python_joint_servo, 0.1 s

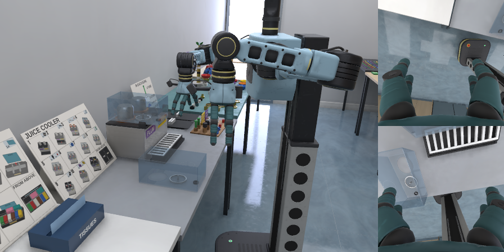R joints 76 32 -83 115 -101 95 13, 381 -61 256, -1 -1 -100, -36 -93 1, 112, tips 19 -85 120, 19 85 120, -19 85 120, -19 -85 120. L joints 86 124 -73 119 -81 101 -94, 236 528 377, 0 0 -100, 0 -100 0, 112, tips 19 66 131, 19 -66 131, -19 -66 131, -19 66 131. Torso joints 750. Base. Camera 259 1354 677, 7 -94 -33, -100 -8 2
right.servo_j([1.320, 0.556, -1.456, 2.007, -1.767, 1.652, 0.232])
right.gripper.move(0.112)
right.move_thumb(0.019, -0.085, 0.120)
right.move_index(0.019, 0.085, 0.120)
right.move_middle(-0.019, 0.085, 0.120)
right.move_ring(-0.019, -0.085, 0.120)
left.servo_j([1.494, 2.168, -1.266, 2.076, -1.415, 1.761, -1.641])
left.gripper.move(0.112)
left.move_thumb(0.019, 0.066, 0.131)
left.move_index(0.019, -0.066, 0.131)
left.move_middle(-0.019, -0.066, 0.131)
left.move_ring(-0.019, 0.066, 0.131)
torso.move(0.750)
base.move(0.000, 0.000, 0.000)

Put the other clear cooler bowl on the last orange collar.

right.servo_j([1.276, 0.315, -1.524, 1.774, -1.858, 1.575, 0.181])
right.move_thumb(0.019, -0.085, 0.119)
right.move_middle(-0.019, 0.085, 0.119)
right.move_ring(-0.019, -0.085, 0.119)
left.servo_j([1.495, 2.169, -1.266, 2.077, -1.414, 1.761, -1.642])
